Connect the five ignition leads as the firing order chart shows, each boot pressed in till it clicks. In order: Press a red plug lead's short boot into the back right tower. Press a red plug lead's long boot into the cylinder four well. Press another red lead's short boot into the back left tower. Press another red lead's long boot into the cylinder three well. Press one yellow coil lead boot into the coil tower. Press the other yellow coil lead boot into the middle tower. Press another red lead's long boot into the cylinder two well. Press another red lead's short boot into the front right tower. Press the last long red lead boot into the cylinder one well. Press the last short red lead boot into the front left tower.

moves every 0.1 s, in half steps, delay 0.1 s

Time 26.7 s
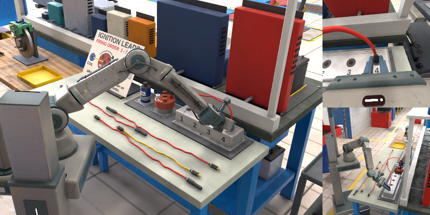C530 R579724597556561556571500430016e477635574

hold
hold
hold
R495494497
R487484487
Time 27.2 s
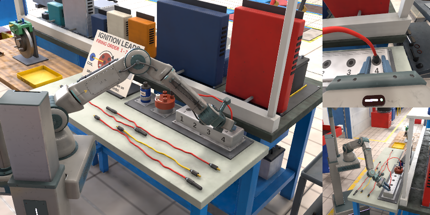C530 R579724597556561556571500430030e477635574

R476468474497498501500
R462454460493494500500
R453446456480488501500
R453448456461476500500
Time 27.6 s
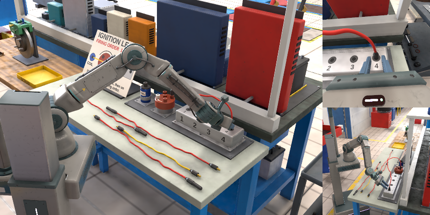C530 R575719592555563556572498431030e474629573

R457454461450468500500
R463462462445468499500
R466464465447468500500
R466464465447468500500
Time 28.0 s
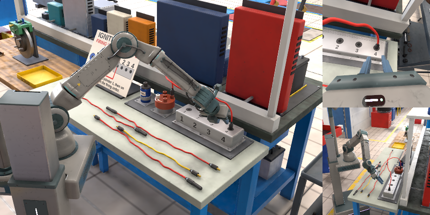C530 R566709583546578544584479450030e465619576

R465468462448470501503
R462474460448470501500
R462486460448468501500e466488540
R462506460448468498500e471496543
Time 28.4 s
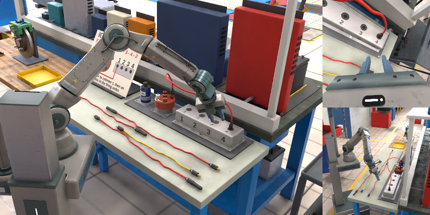C530 R559702576538590523592466479033e458614581

R465524462448468498500
R472538466448470498500
R480548469448470501503
R485554475448468501500
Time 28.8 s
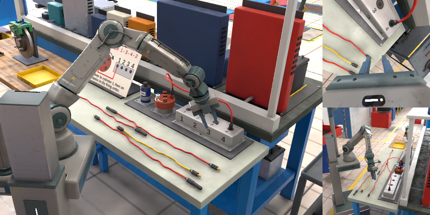C530 R552706568537593498592464513033e453614590

R490554479450468500500
R491552482448470498500
R495552482448470498500
R497556483447468500500e495574579
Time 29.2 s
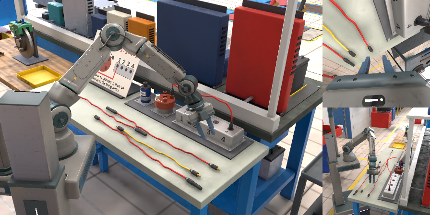C530 R549716563540588474586474545036e452621601

R500560483450468500500
R501564484455472498500
R502560487467480499500
R502548489481490499500
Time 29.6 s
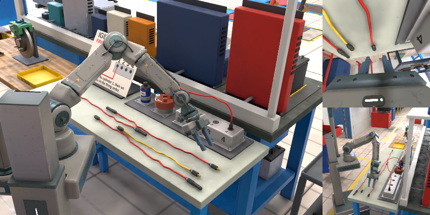C530 R549728560548575455573494568036e452637615

R503532495
R502516497498498499500
hold
hold
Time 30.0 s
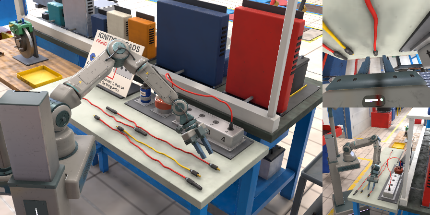C530 R550736558551571451569500572036e454645618

hold
hold
R502504497
R507510493
R514522483500502500500
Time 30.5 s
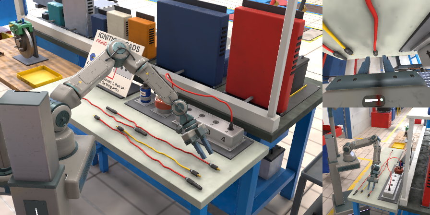C530 R550736558551571451569500572036e454645618

R520530477
R522534474500502500500
R524530475
R518526481
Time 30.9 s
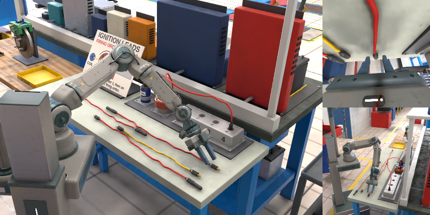C530 R554741554551571451570500572036e459649616

R512516489
R505508496
R501502498
hold
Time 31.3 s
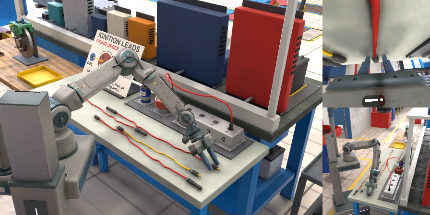C530 R556745552551571450570500571037e463652613

R501502498500500500464
hold
hold
hold
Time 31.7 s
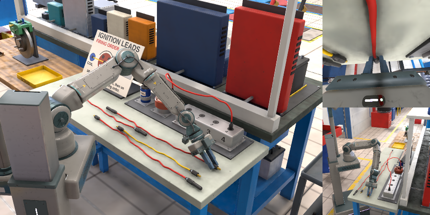C530 R556745551551570450570500571018e463653613

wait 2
R500486500
R496468507502500501500
R482440526505502503500e468450507
R465424551513506506500e451434512
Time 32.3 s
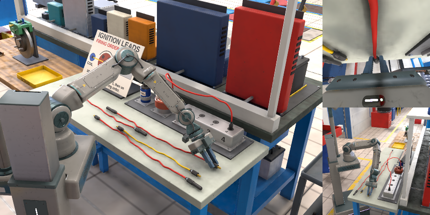C530 R556742552551571451570500571018e462650613

R449422582525512512500
R440430599538518516500
R436440611546522522500
R435448618549522524500
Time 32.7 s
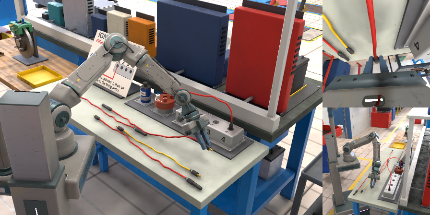C530 R547727566542581460575494566018e451634614

R436452623552522523500e465430466
R435456628552522523500e468442469
R437460631552522523500e475452469
R441462634554522524500e483460469
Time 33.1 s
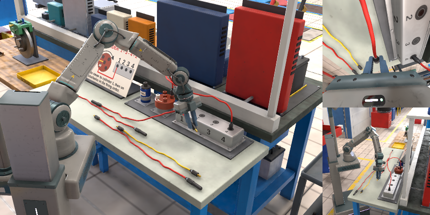C530 R534717591524596486586486549018e443619607

R442464635554522524500e486466471
R444466636552520523500e488474475
R444470639552520523500e492480480
R448470641552522523500e494484484
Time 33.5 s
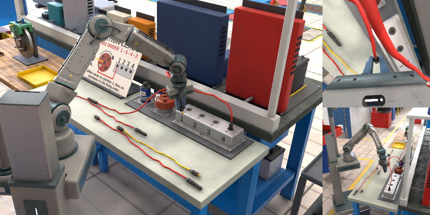C530 R522710618509598518594486530018e439612602

R450474640552522523500e499490487
R452478642552522523500e502498494
R457486645550520522500e505506503
R463492644545518519500e510514514
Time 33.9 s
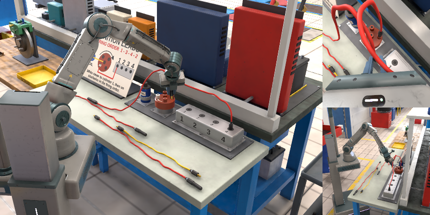C530 R512705646499586551599494511018e438610600

R472510633534514514500e511526527
R483524614520508509500
R494532580
R502530547
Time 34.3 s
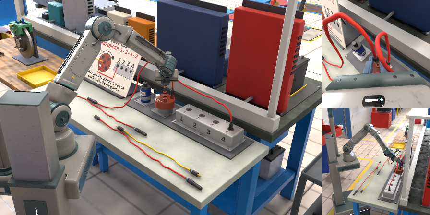C530 R506706673497571570600503501018e440615605

R502518518
hold
hold
R499500502
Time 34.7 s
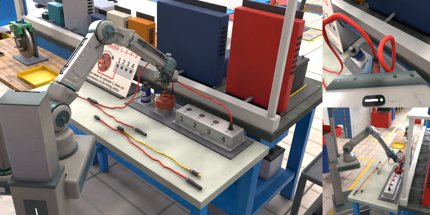C530 R506710679497571571600504500018e442618608

R499500502500500500500
hold
hold
hold
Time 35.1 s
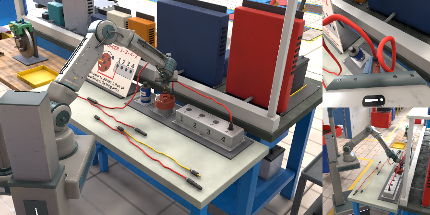C530 R506710679498571571600503500018e442618608

hold
hold
hold
R500508500
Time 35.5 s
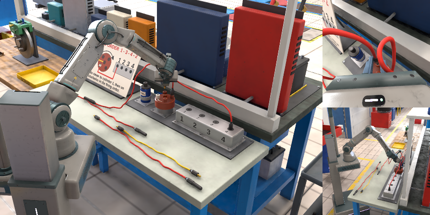C530 R506710679498571571600503500018e442618608

R501514498501500498500
R501522498
R501524498499500497500
R500522500
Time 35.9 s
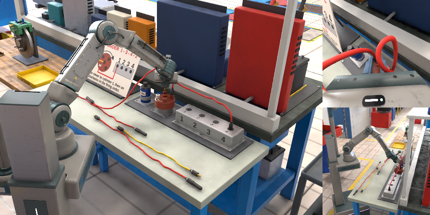C530 R506713678498570571600503500018e442619608

R499516502
R499512502
R499510502
hold
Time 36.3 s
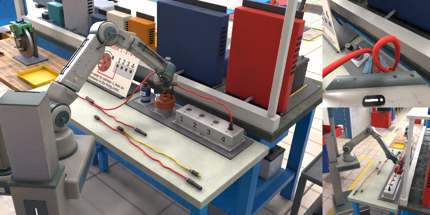C530 R506715678499570571600502500018e443620608

hold
hold
R499514502
R499524502
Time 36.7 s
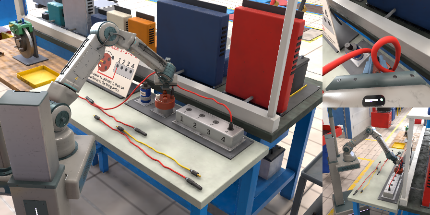C530 R506716678499570571600502500018e443620608

R501532503
R501532503
R501530503
hold
